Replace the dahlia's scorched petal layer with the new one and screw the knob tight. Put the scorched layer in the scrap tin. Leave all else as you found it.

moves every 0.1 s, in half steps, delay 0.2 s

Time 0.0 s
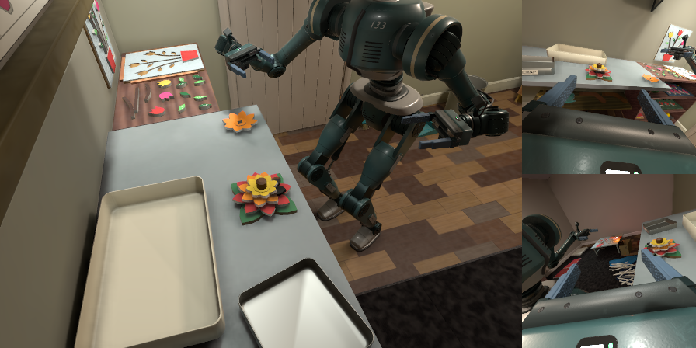C543 R492622513559507420420510441110e507660599 L593634432400506496496504600110e677659498

hold
R500496500 L500496500
R500484500e500484500 L500482500e500484500
R500466500e500466500 L500466500e500466500
R500454500e498456499 L500454500e501456498
R500450500e496454499 L500450500e503456497
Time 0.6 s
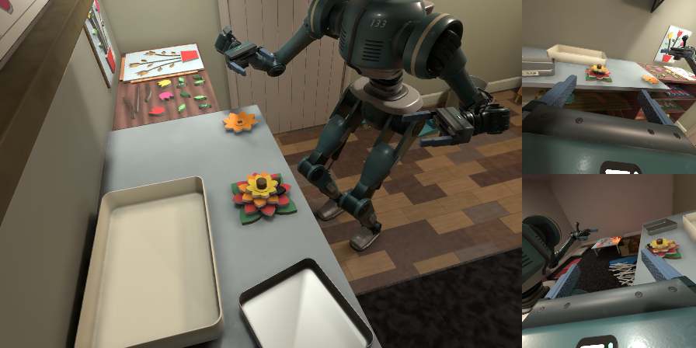C543 R492619513559507420420510441110e507658599 L593631432400506496496504600110e677658498

R500452500e497456500 L500452500e503458497
R500460500e500460500 L500460500e500460500
R500462500e502460501 L500462500e499460502
R500458500e500458500 L500460500e499460502
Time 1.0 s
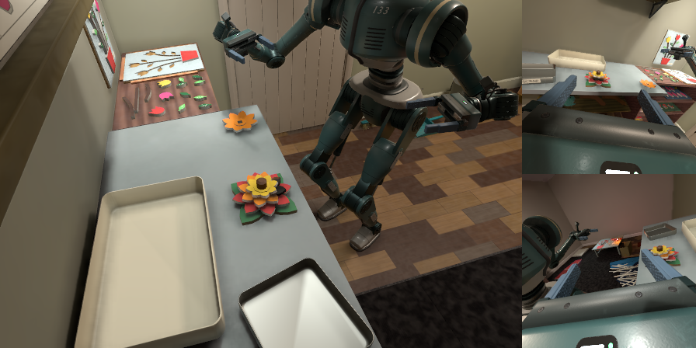C543 R492608513559507420420510441110e506648598 L594621432400506496496504600110e677648497

R500458500e500458500 L500458500e500458500
R500468500e504462501 L500466500e497460503
R500484500e507474501 L500482500e496472507
hold
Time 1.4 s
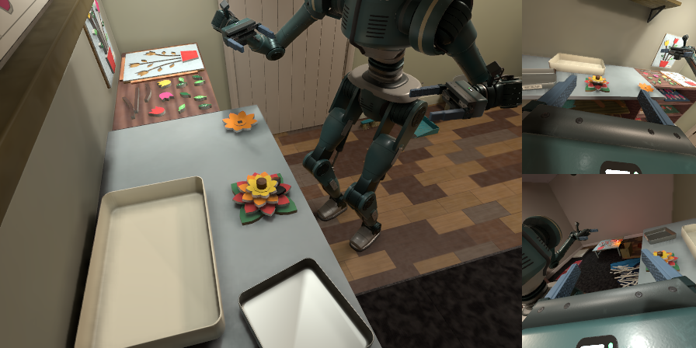C543 R492600513559507420420510441110e506639598 L594612432400506496496504600110e677639497

hold
hold
hold
hold
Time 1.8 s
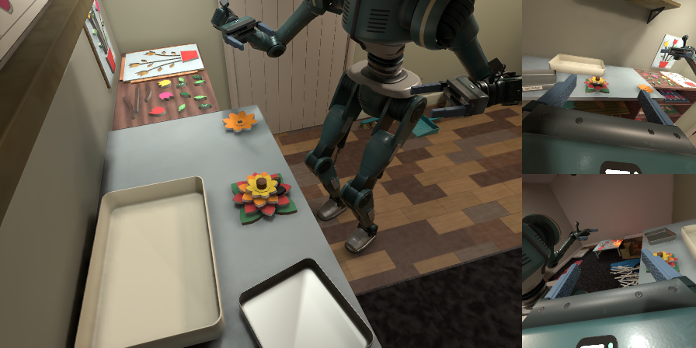C543 R492599513559507420420510441110e507636599 L594611432400506496496504600110e677635498

B505501496
B517505487
B532509475
B545511465
B551512460
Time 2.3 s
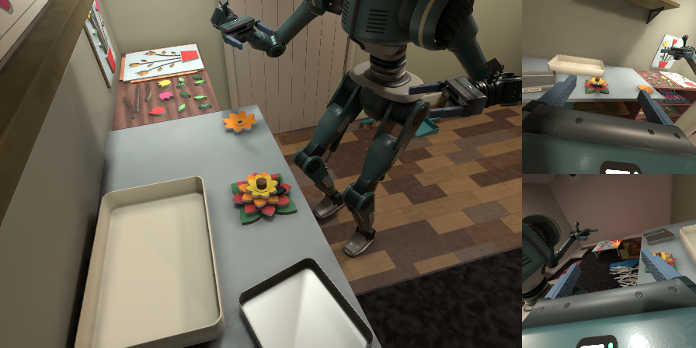C543 R491598514558507419419509443110e506636598 L590611430400506497498505600110e674635494

B550512461
B542511466
B530508476
B514504488
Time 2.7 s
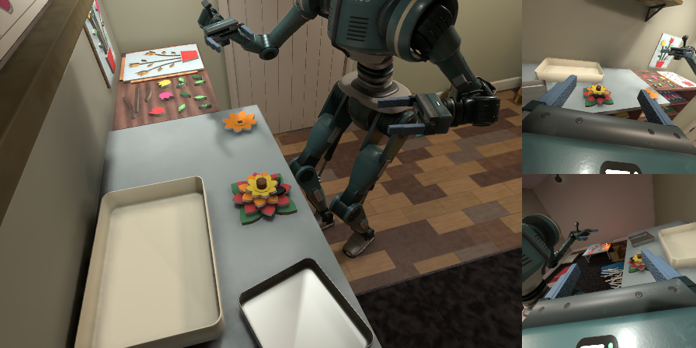C543 R473599510548507413413510452110e499636592 L563611416401506509509504600110e654635471

hold
hold
hold
hold
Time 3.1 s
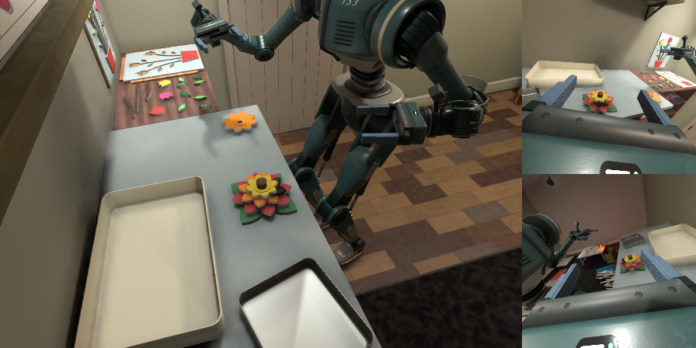C543 R466599509544507411411510456110e496636590 L551611410401506513514504599110e645635461

hold
hold
R500508487502502501460 L494504495498500496460
R500516472506504502460 L485508490498500490460
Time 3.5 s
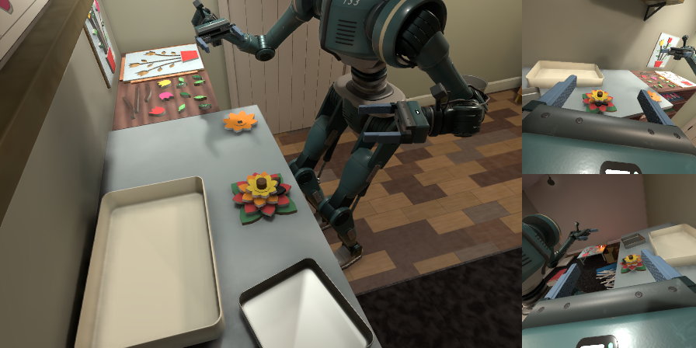C543 R467598509544507411411510456110e496636591 L552611411401506513513504599110e646635462

R501530449512506505460 L473516480497500482460
R499542429518508507460 L460522469495500475460
R500550416520510507460 L453528463494500469460
R499554411522512508460 L450530460494500466500
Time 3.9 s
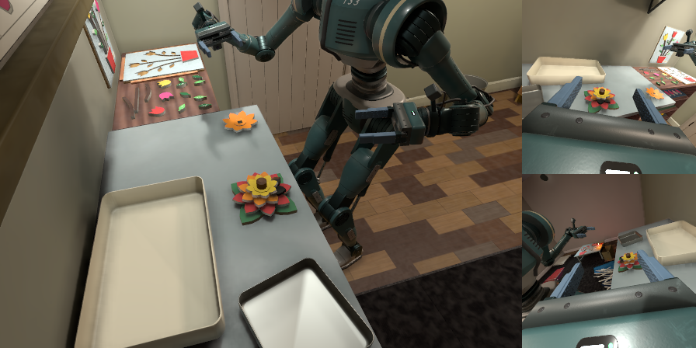C543 R467602503542512410409510459092e496637589 L549613409402514513514505599088e647634455

R499556408522514508460 L449530465493500465500
R499556408522514508460e487502450 L448528472493500465500
R499556408521512510460e488502443 L447528482494500464500
R499556408521512510460e485498440 L448530490494500466500
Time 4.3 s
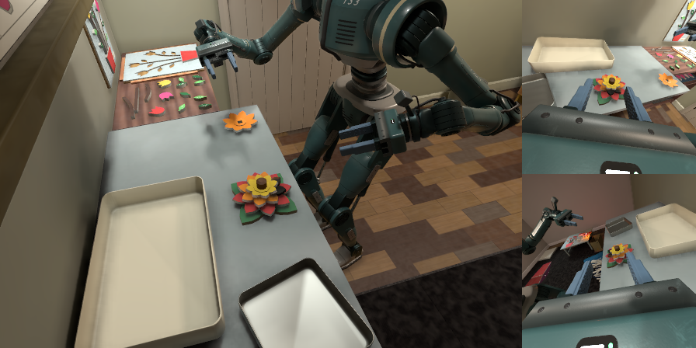C543 R467614484533528410406511469056e492636581 L538619401408538513516506599052e648625432

R499556408522514508462e486496439 L449530499494500466500
R499556408524514509500e488494433 L448528506493500465500
R498556409524514509500 L447526510493500465500
R498556409522514508500 L446526515494500466500
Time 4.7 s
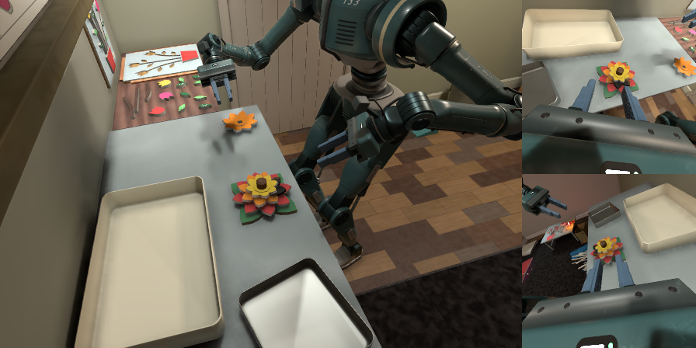C543 R467626464523544413403509479020e489636568 L526626399422561511518506598048e641610408

R498556412522514508500 L449524520494500466500
R500556416522512508500 L451524521494502466500e379346445
R499560423519512508500 L450524526494502466500e358360470
R498566431518512507500 L447526532495502465500e350388489
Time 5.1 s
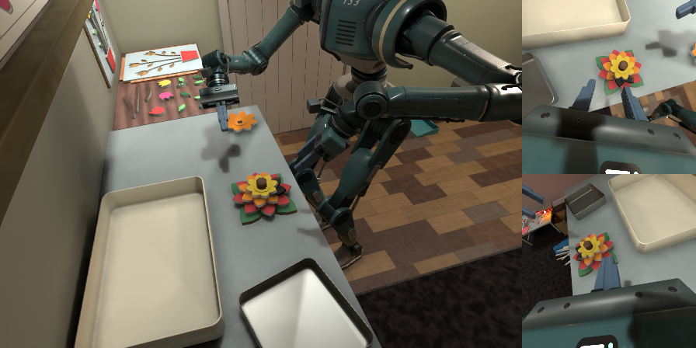C543 R466638444512559420401505489000e488633551 L515632402440580508520505598048e622583389

R500574448516510506500 L447524532494502466500
R498576465513508506500 L447524532494502466500
R497562482507506504500 L450526531494502466500
R499542492504504501500 L450528531494502466500
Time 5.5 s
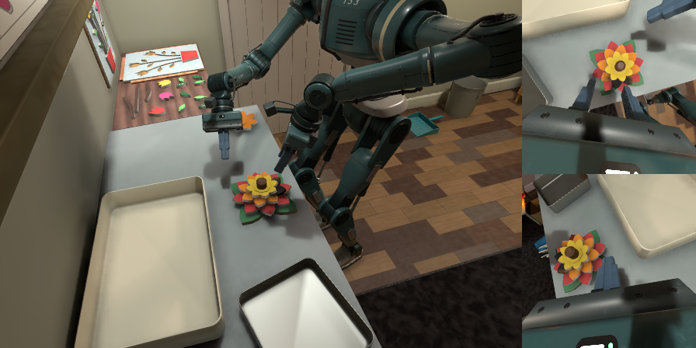C543 R466653429502570429400501497000e490630537 L504638408464593505522504597048e590558386

R500522497 L460534526496502468500
L469540521496502471500
L483538511497502482500
L495530503499506492500
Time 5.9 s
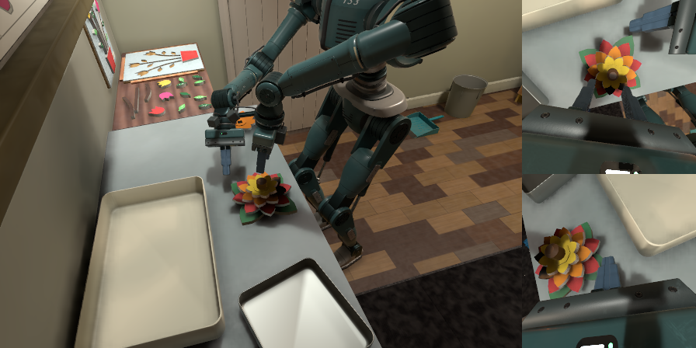C543 R466663426499573432400499501000e492630533 L493645414489599501524501597048e562553394

L501518498498536496500
L501506498498572499500
L500500500497592500500e501502498
L501500498499594502500
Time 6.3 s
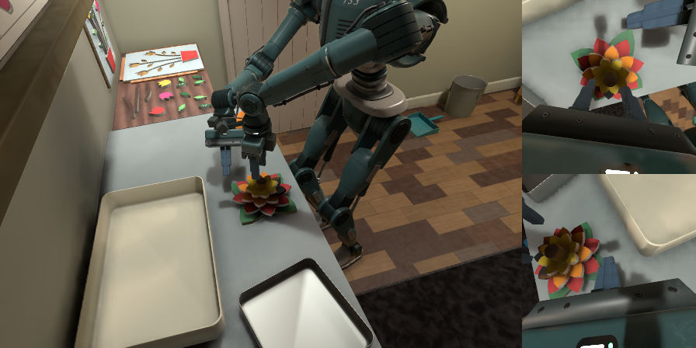C543 R466663426499573432400499501000e493630533 L491651416499600500536500593048e553557397

L500500500500594500500e503498500
L500500500498590499500
L499498502498560499500
hold
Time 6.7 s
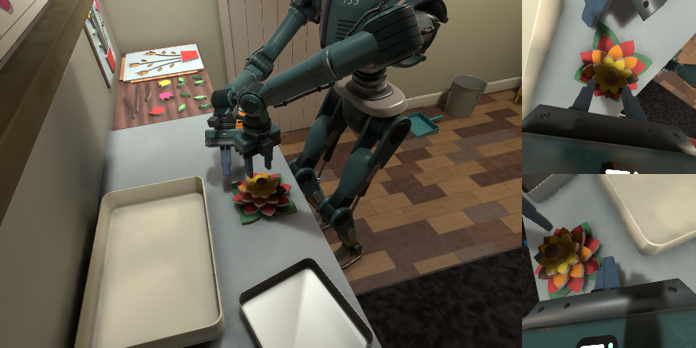C543 R466663426499573432400499501000e492631533 L492652416498600500587501548048e554557396

hold
L500500500500500500500
hold
R500502500 L500502500500500500492
R503512500 L501508498e496494505
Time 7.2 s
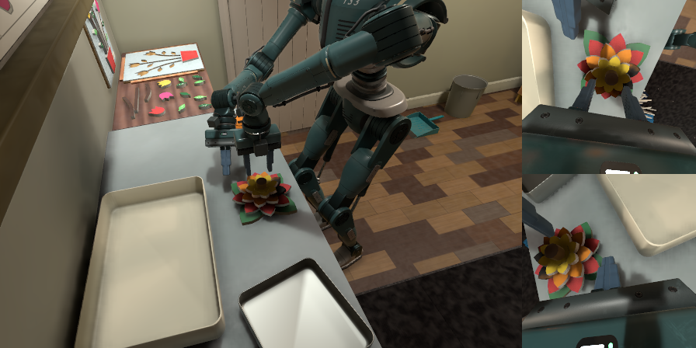C543 R466662426499573432400499501000e492631533 L491651416499600500597501524048e553557396

R507524498499500502500 L503516500e491494508
R508536496 L502514501502500501500e493496505
R510542498499498502500 L503508500
R507530498 L503502500
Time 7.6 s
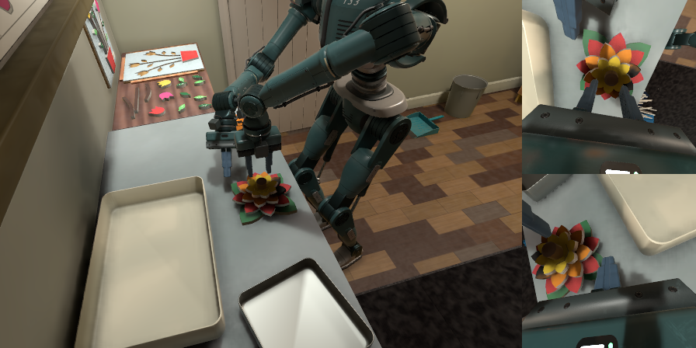C543 R466665426499573431400499501000e493632534 L492653416499600500597501523040e552557397

hold
hold
hold
L500490500500500500508
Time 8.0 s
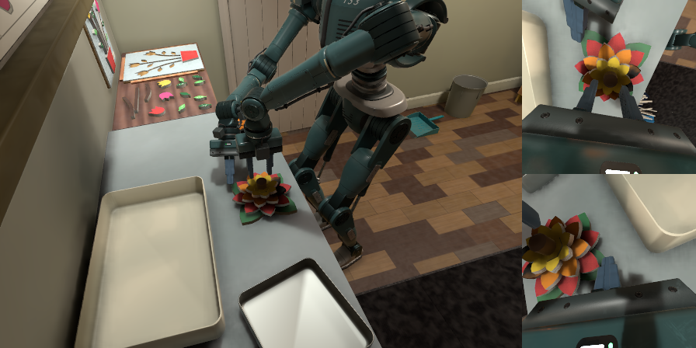C543 R468671425499572431400498500000e495633533 L492654416498600501597501523040e552556397

L500480500
L500464500
L500452500
L500458500
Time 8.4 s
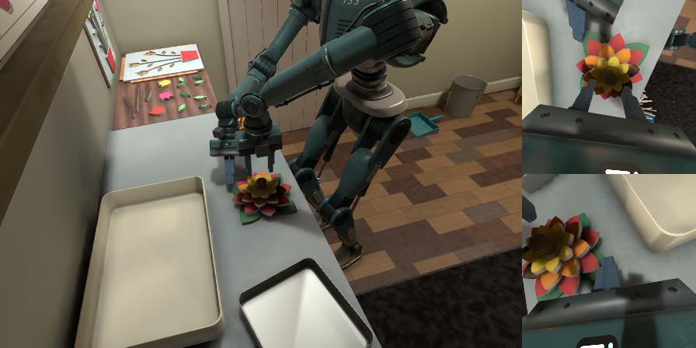C543 R467671425499572431400498500000e495633533 L492651416499600500597501524048e553555397

L500474500
L500488500
hold
hold
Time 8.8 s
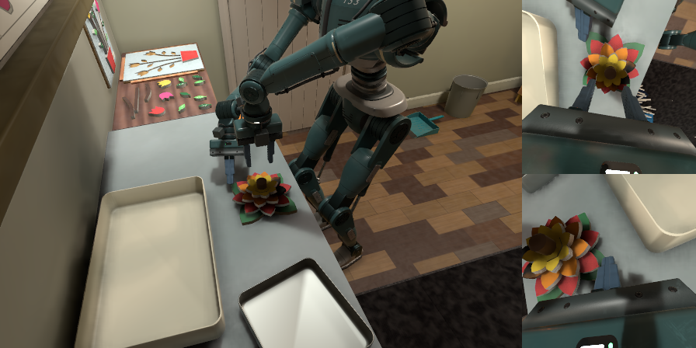C543 R467671425499572431400498500000e495633533 L492643416498600500597502523048e556551397

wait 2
L501498496500498500500
L502492491
L506484484500496503500
L508478478499494504500
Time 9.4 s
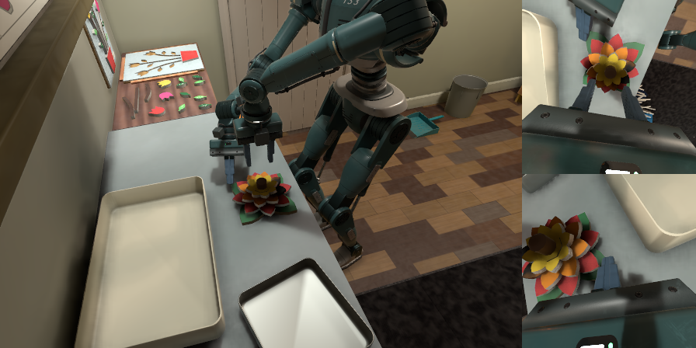C543 R467671426499572431400498500000e495633533 L492643415498600500597501524048e556551397

L510474472498494506500
L513468469499492507500
L517462464499490510500e546480492
L519460461501490511500e553476492
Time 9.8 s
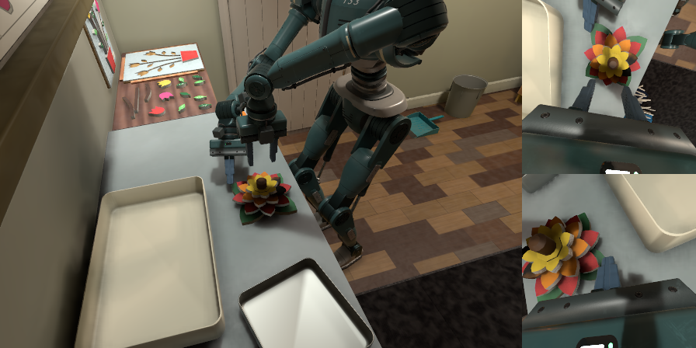C543 R467671426499572431400498500000e495633533 L494638410495600500596505528048e561549396

L521458463501490511500e557482491
L525454464503488513500e566486490
L528454466504488514500e573490491
L530454470506488515500e576496490
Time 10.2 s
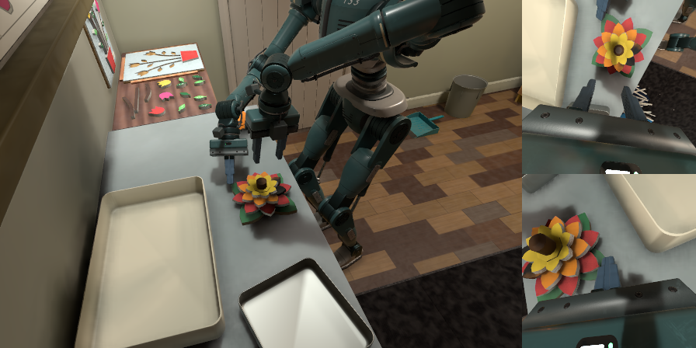C543 R467671426499572431400498500000e495633533 L498629402486599499592513536048e573545393

L532456474507488516500e580502491
L532458480509490521500e585510492
L534462484509492521500e583520494
L534470487510496519500e580532494
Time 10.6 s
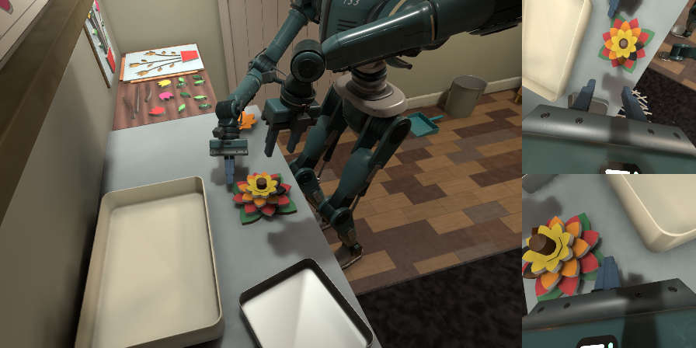C543 R467671425499572431400498500000e495633533 L505618396473596502586523545048e590544391

L537480487510500516500e575542495
L540492487508508515500e568550497
L543508483507516511500e561562496
L546528486503526505500e549574494
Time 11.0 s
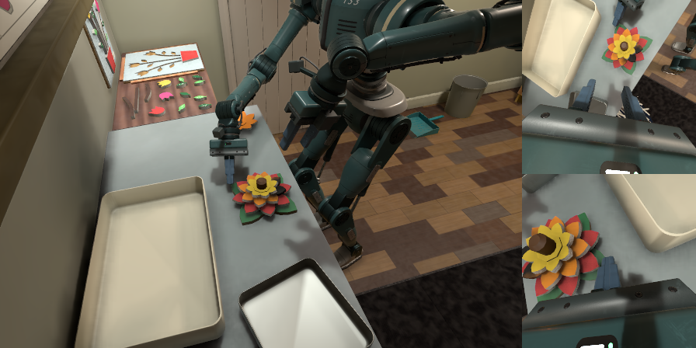C543 R467671425499572431400498500000e495633533 L513612393459591509582532549048e608551390

L543546492500536503500e536580494
L538558501502544501500e525582495
Re500500500 L531566510502550501500e508586494
L519568521500554503500e494588492
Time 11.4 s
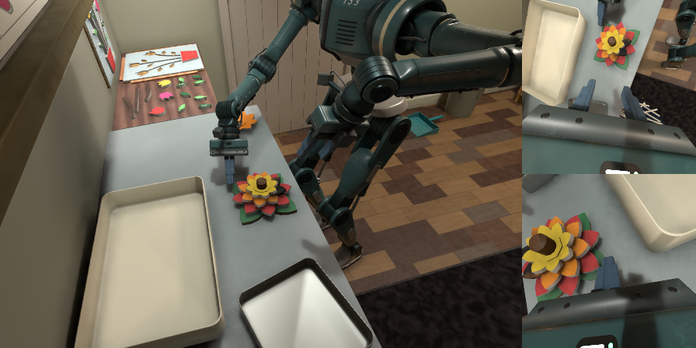C543 R467671425499572431400498500000e495633533 L522620391458588521589535530048e619567389

L506566531502554504500e481582495
L490560536501552506500e465578495
L478554539496550505500e455568494
L468544538495546503500e445554493
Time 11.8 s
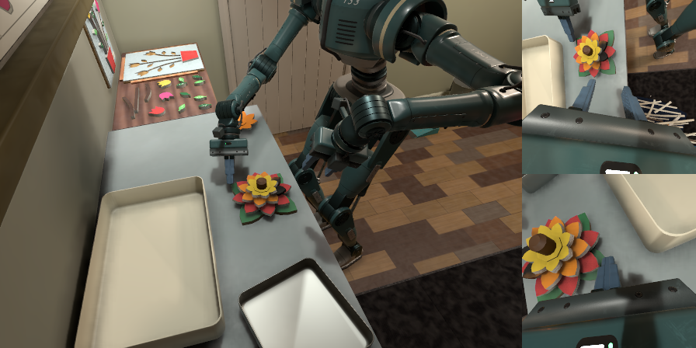C543 R467671425499572431400498500000e495633533 L525634396467587537592538494048e618585388

L461536538492542504500e437544494
L456530537490538502500e433534496
L455524535487538503500e430524496
L453516534485538503500e429514498
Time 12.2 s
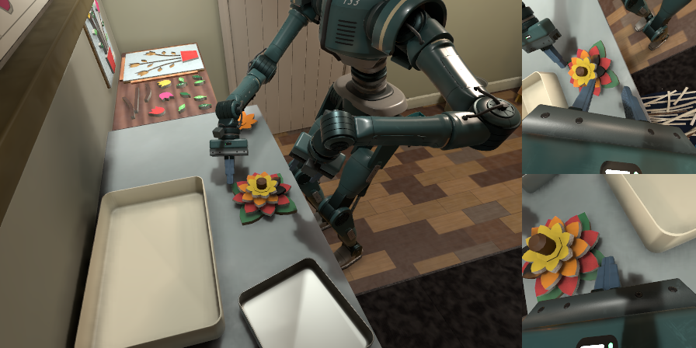C543 R467671426499572431400498500000e495633533 L518643404478588542583539461048e606598386

L453512531483536502500e428506499
L456506528480536502500e429498501
L459502523479536500500e431490502
L462498518479532500500e436488504
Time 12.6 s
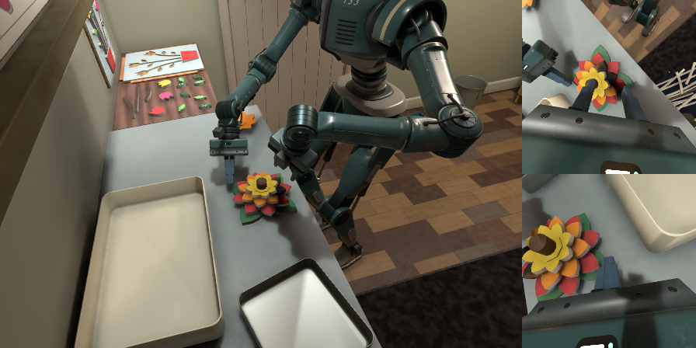C543 R467671425499572431400498500000e495633533 L508647411488592536568534435048e591602386

L464494515479530500500e441484505
L467492511477528499500e445478506
L470490508477526499500e450476507
L473488504480522499500e458476507
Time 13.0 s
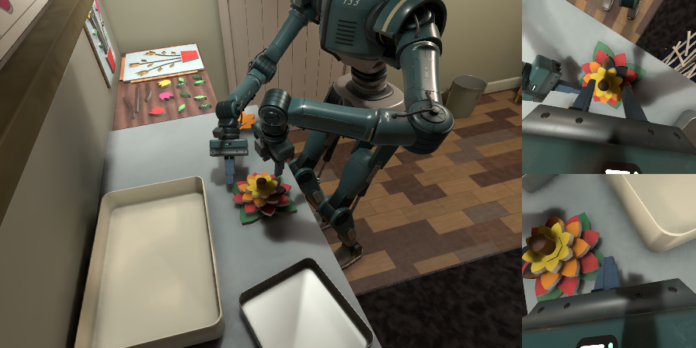C543 R467671425499572431400498500000e495633533 L499646415496597522549522415048e576599387

L477488502483518499500e464476506
L482488500484516500500e468480507
L484490500487514500500e476486506
L487492500490510499500e479488506
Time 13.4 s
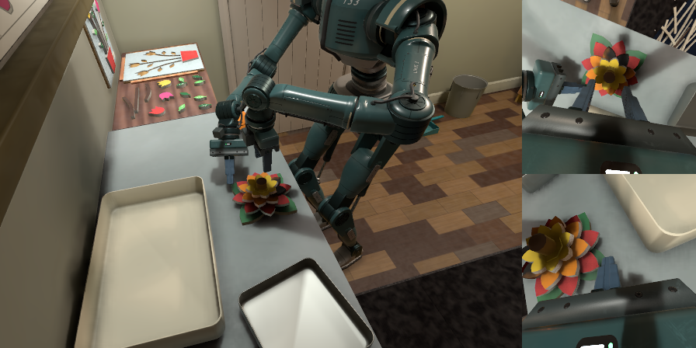C543 R468671425499572431400498500000e495633533 L494644416499600508534508406048e566594388

L491494498490508499500e487486503
L494496498
hold
hold
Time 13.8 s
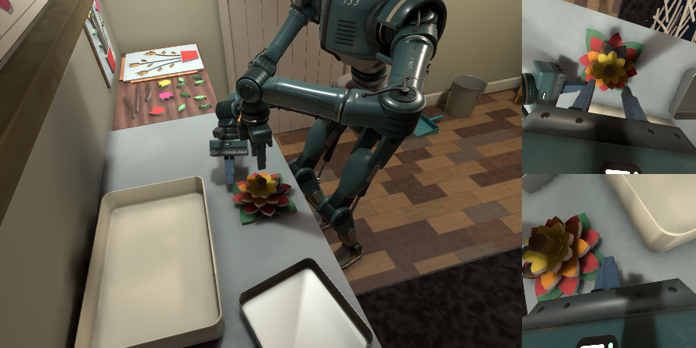C543 R467671425499572431400498500000e495633533 L491642416500600500527500404048e562591389

R500504500501500498500 L502510501500500500492
R502510501 L502522501
R502512501 L504542501
R500514500 L506558502
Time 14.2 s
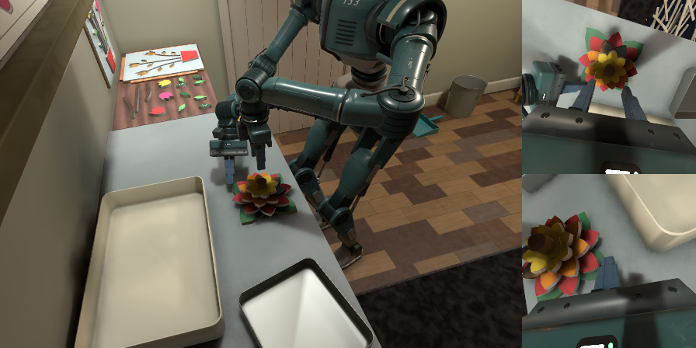C543 R467672426499573431400499500000e495633533 L491644416500600500527500404043e561591390

R500512500 L506562502
R501510498 L504556501502500501500
L502548501
R502512501 L500538500
